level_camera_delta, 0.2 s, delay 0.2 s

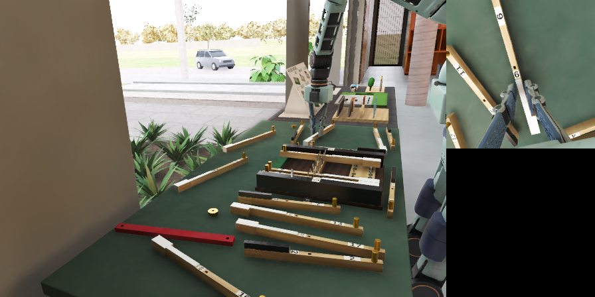R 361 384 1290, 0 100 1, 79 1 -62, 20. Base. Camera 405, -2 32 95, 100 5 0

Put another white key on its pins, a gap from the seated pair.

R500500500500500500480 B500500500
